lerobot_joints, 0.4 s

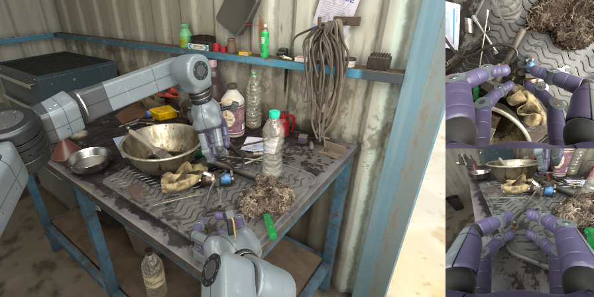R joints 65 -21 -78 69 98 -36 51, 405 581 34, -28 91 -31, 96 29 0, 22, tips 22 -20 176, 22 21 176, -22 21 176, -22 -20 176. L joints 39 106 -41 59 -72 84 -140, 445 832 96, 24 3 -97, -16 -99 -7, 31, tips 22 25 156, 22 -25 156, -22 -19 176, -22 19 176. Torso joints 415. Camera 404 23 539, 5 88 -47, 100 -8 -4
{"right_j1.pos": 65.5, "right_j2.pos": -21.1, "right_j3.pos": -77.8, "right_j4.pos": 69.3, "right_j5.pos": 98.3, "right_j6.pos": -35.6, "right_j7.pos": 50.8, "right_grip.pos": 14, "right_thumb_x.pos": 22.1, "right_thumb_y.pos": -20.3, "right_thumb_z.pos": 175.9, "right_index_x.pos": 22.1, "right_index_y.pos": 20.8, "right_index_z.pos": 175.9, "right_middle_x.pos": -22.1, "right_middle_y.pos": 20.5, "right_middle_z.pos": 175.9, "right_ring_x.pos": -22.1, "right_ring_y.pos": -20.4, "right_ring_z.pos": 176.0, "left_j1.pos": 39.2, "left_j2.pos": 106.0, "left_j3.pos": -40.7, "left_j4.pos": 59.4, "left_j5.pos": -71.8, "left_j6.pos": 84.1, "left_j7.pos": -139.8, "left_grip.pos": 21, "left_thumb_x.pos": 22.1, "left_thumb_y.pos": 25.3, "left_thumb_z.pos": 155.7, "left_index_x.pos": 22.1, "left_index_y.pos": -25.2, "left_index_z.pos": 155.8, "left_middle_x.pos": -22.1, "left_middle_y.pos": -19.3, "left_middle_z.pos": 175.9, "left_ring_x.pos": -22.1, "left_ring_y.pos": 19.1, "left_ring_z.pos": 175.9, "t1.pos": 415.2}

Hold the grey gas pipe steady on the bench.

{"right_j1.pos": 65.6, "right_j2.pos": -21.0, "right_j3.pos": -77.7, "right_j4.pos": 69.5, "right_j5.pos": 98.3, "right_j6.pos": -35.6, "right_j7.pos": 51.0, "right_grip.pos": 14, "right_thumb_x.pos": 22.1, "right_thumb_y.pos": -21.1, "right_thumb_z.pos": 175.9, "right_index_x.pos": 22.1, "right_index_y.pos": 21.0, "right_index_z.pos": 176.0, "right_middle_x.pos": -22.1, "right_middle_y.pos": 20.7, "right_middle_z.pos": 175.8, "right_ring_x.pos": -22.1, "right_ring_y.pos": -20.6, "right_ring_z.pos": 176.0, "left_j1.pos": 32.6, "left_j2.pos": 97.3, "left_j3.pos": -23.2, "left_j4.pos": 50.6, "left_j5.pos": -85.6, "left_j6.pos": 93.2, "left_j7.pos": -149.5, "left_grip.pos": 21, "left_thumb_x.pos": 22.1, "left_thumb_y.pos": 25.3, "left_thumb_z.pos": 155.7, "left_index_x.pos": 22.1, "left_index_y.pos": -25.0, "left_index_z.pos": 155.9, "left_middle_x.pos": -22.1, "left_middle_y.pos": -19.4, "left_middle_z.pos": 175.8, "left_ring_x.pos": -22.1, "left_ring_y.pos": 18.8, "left_ring_z.pos": 176.0, "t1.pos": 413.5}
